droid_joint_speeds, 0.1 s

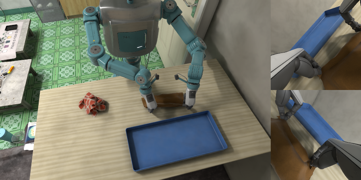R joints 97 2 -89 60 -118 66 -128, 651 34 28, -12 -1 -99, 97 21 -12, 0, tips 15 36 125, 21 49 125, 4 47 126. L joints 72 31 -45 78 46 -80 22, 664 236 28, -13 0 -99, -98 13 13, 0, tips 15 -39 125, 20 -48 125, 4 -49 127. Torso joints 190. Base. Camera 1062 -99 877, -54 6 -84, 15 99 -2

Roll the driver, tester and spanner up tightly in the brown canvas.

[-0.02, 0.04, -0.09, 0.17, -0.27, -0.04, 0.37, 1.00, -0.010, -0.100, 0.010, 0.010, 0.140, 0.020, 0.000, 0.100, 0.010, -0.13, 0.06, 0.02, 0.15, -0.17, 0.18, 0.18, 1.00, -0.010, 0.110, 0.020, 0.010, -0.100, 0.020, 0.000, -0.110, 0.020, 0.000, 0.000, 0.000, 0.00]
